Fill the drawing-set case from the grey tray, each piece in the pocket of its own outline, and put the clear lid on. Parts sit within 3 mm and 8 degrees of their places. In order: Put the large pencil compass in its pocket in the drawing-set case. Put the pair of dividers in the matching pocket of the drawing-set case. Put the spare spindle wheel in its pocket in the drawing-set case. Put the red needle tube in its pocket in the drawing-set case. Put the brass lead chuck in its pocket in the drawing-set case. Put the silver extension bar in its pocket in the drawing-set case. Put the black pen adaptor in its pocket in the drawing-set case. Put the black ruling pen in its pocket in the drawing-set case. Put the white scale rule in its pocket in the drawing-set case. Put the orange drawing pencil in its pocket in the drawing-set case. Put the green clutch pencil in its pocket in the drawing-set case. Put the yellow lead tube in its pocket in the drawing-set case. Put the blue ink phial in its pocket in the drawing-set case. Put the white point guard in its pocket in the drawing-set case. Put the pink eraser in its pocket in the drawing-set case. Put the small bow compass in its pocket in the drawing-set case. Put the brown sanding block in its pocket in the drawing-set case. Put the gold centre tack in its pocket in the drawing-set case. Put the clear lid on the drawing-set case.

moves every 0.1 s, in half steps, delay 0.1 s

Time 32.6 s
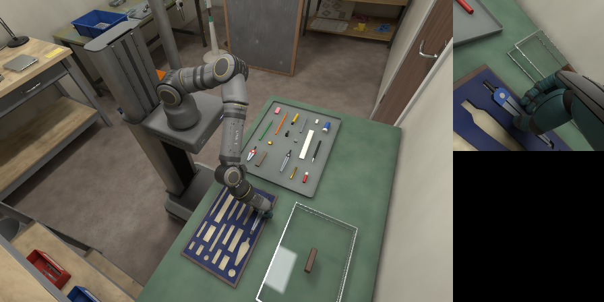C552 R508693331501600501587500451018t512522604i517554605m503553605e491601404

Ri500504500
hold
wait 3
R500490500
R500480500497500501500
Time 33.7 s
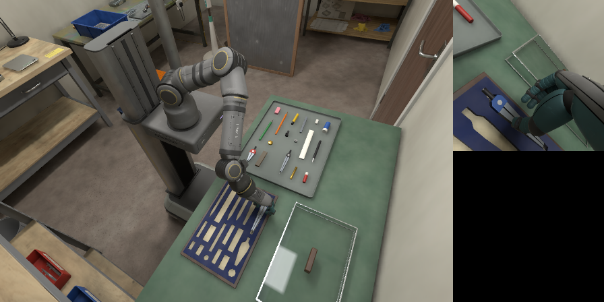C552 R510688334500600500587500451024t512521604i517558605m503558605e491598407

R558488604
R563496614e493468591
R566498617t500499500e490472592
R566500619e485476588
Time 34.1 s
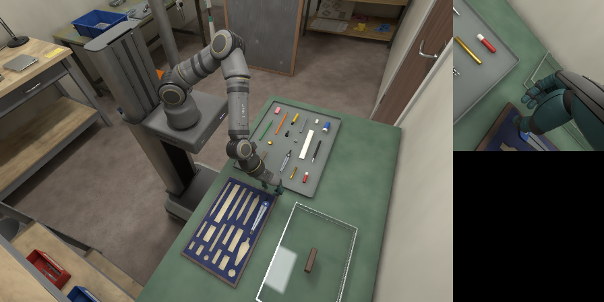C552 R519686351500600500587500451022t512522604i517557605m503557605e490592421

R566498619e479476582
R566502619e477480575
R563512614e482490568
R560524606e492504559
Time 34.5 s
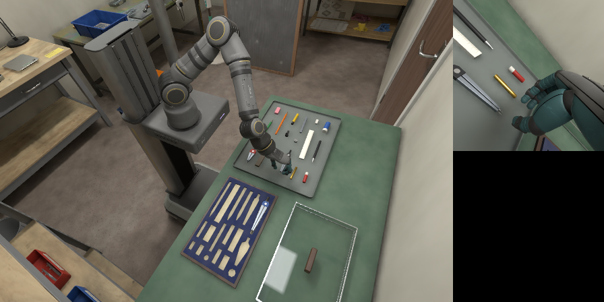C552 R531686371500600500587500451023t512522604i517557605m503557605e487588435

R545534582500498500500e502518547
R531536556e509526535
R516526527
R507514511
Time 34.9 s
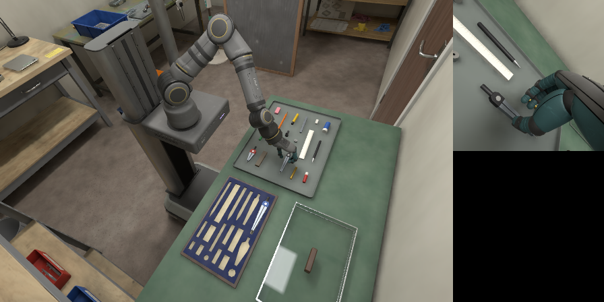C552 R538691385500600500587500451023t512522604i517557605m503557605e487590444

hold
hold
hold
R501504496
R501508496
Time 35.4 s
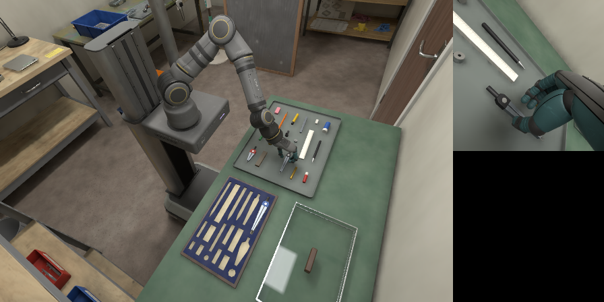C552 R539692386500600500587500451023t512522604i517557605m503557605e487591445

R501514496
R499516497
R499514497
R498512499
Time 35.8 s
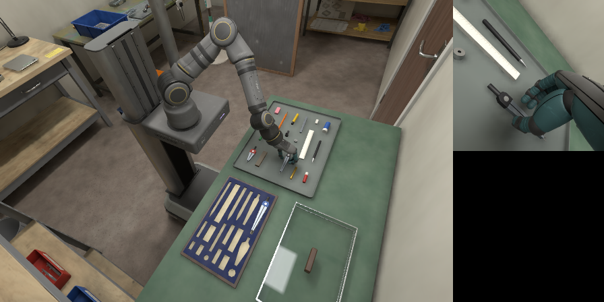C552 R539695386500600500587500451023t512522604i517557605m503557605e489593445

R500508500
hold
hold
Rt500502500i500498500m500497500
Rt500504500i500495500m500495500
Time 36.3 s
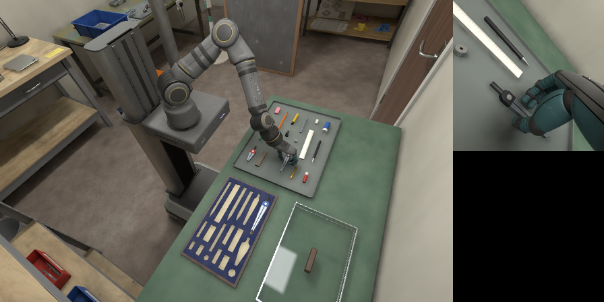C552 R539696386500600500587500451023t512522604i517557605m503557605e490594446

Rt500504500m500495500
Rt500504500i500495500m500495500
Rt500504500i500495500m500494500
Ri500495500m500494500
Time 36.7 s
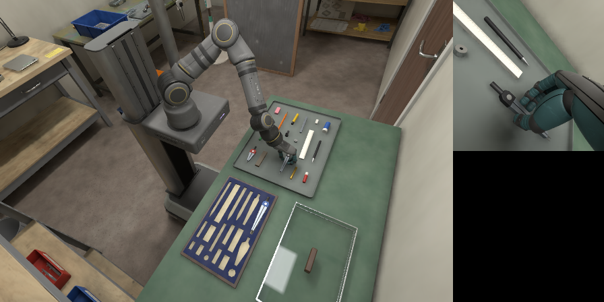C552 R539696386500600500587500451014t513526604i517552605m503552605e490594446

Rt501500500i500499500m500499500
R499500497t501505499i500497499m501499499
Rt501508497i500496498
Rt500507498
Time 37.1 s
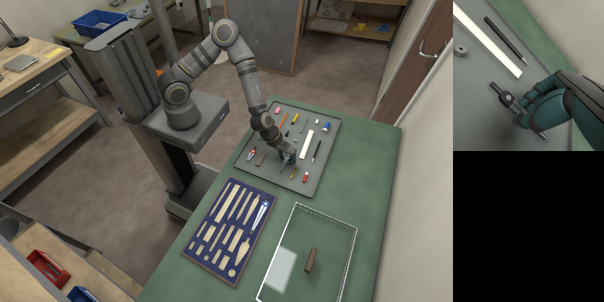C552 R539696386500600500587500451011t513526605i518550606m503549606e490594446

Rt500508498i500495499m500497499
hold
hold
hold
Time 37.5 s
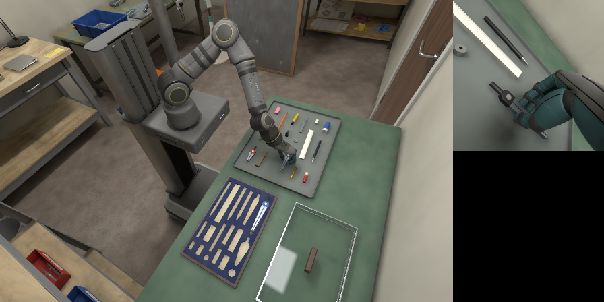C552 R539696386500600500587500451010t513527604i518550606m504549606e490594446

R500492500502500501500
R499482497
R491470488
R480460474
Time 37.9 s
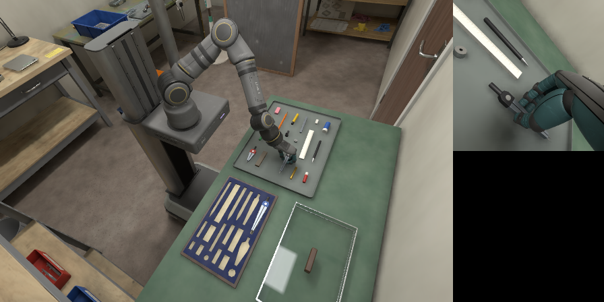C552 R539695386500600500587500451010t513527604i518549606m504549606e489593445

R461454448e484466473
R444454425e488470462
R428466406e498484453
R420482397e508498441
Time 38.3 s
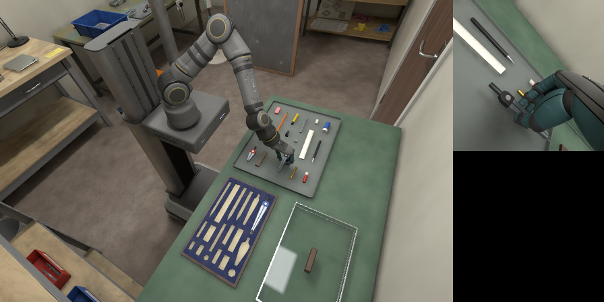C552 R534688379500600500587500451010t513527604i518549606m504549606e486588441

R417494394500502500500e515510433
R418498392e517516428
R418500392e516520421
R418500392e513526416
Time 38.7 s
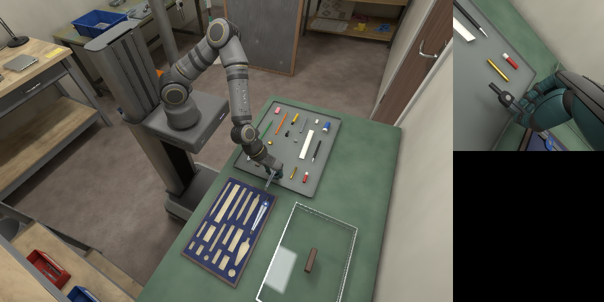C552 R520686361500600500587500451010t513527604i518549606m504549606e488588430

R421508395e510532412
R424518403e508538414
R442530426e507540426
R459534449
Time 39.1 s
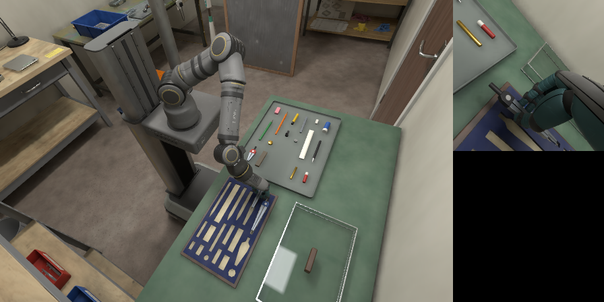C552 R507687343500600501587500451010t513527604i518549606m504549606e490593415

R480526474
hold
hold
hold
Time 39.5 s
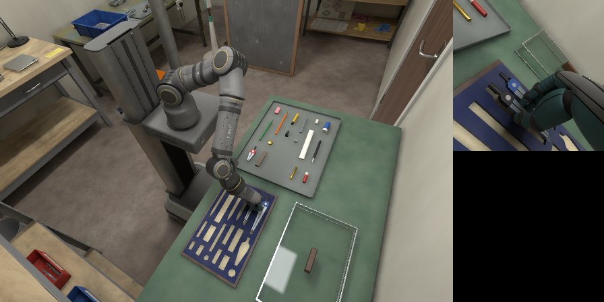C552 R501692337500600501587500451010t513527604i518549606m504549606e491598408

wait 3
R499502497503502499500
R497504497505504498500
R497506497
R498506499
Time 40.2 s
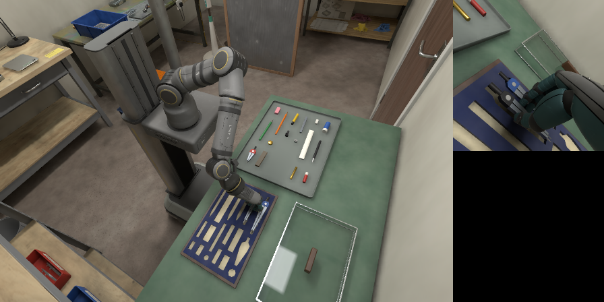C552 R501692337501600501586500450010t513527604i518549606m504549606e491598407

R500506500
Rt501505499i500496499m500498499
Rt500502500i500499500m500499500
Rt500499500i500501500m500501500
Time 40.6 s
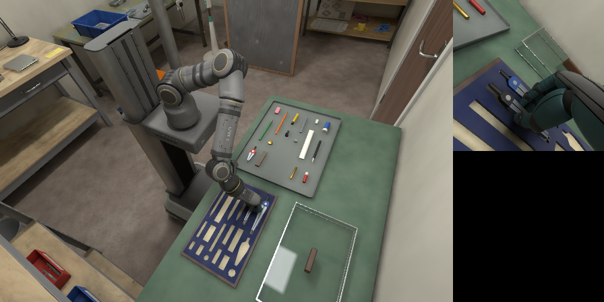C552 R501693337501600503586500449010t513527604i518549606m504549606e491599406

R500500500i500501500m500502500
Rt500498500i500502500m500502500
Rt500496500i500506500m500506500
Ri500506500m500506500
